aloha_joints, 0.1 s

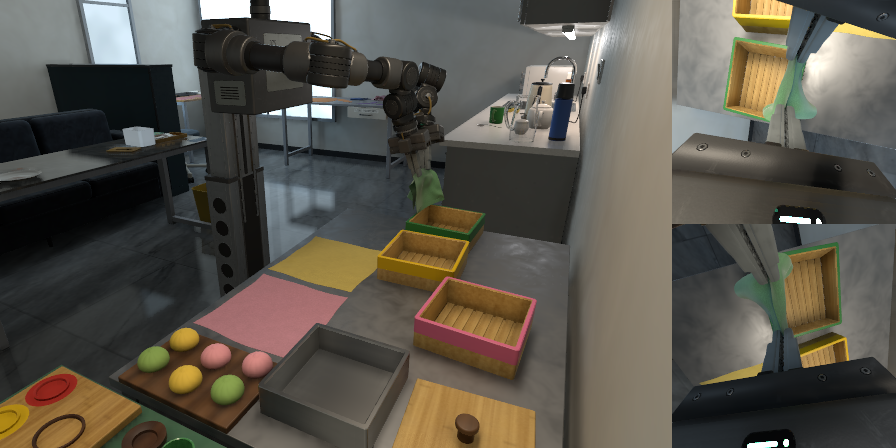R joints 85 9 -95 80 -71 -15 72, 601 -36 209, 25 13 -96, 97 -6 24, 3. L joints 72 18 -73 81 -72 -18 48, 606 45 210, 21 -36 -91, -97 6 -24, 2. Torso joints 845. Base. Camera 951 -1242 548, -42 82 -38, 89 45 -1
[1.250, 0.307, -1.268, 1.415, -1.265, -0.315, 0.834, 0.02, 1.484, 0.158, -1.663, 1.402, -1.240, -0.261, 1.257, 0.03, 0.845, 0.000, 0.000, 0.000]

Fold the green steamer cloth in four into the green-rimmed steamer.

[1.265, 0.291, -1.280, 1.336, -1.198, -0.325, 0.743, 0.04, 1.497, 0.143, -1.687, 1.327, -1.186, -0.279, 1.190, 0.04, 0.843, 0.000, 0.000, 0.000]
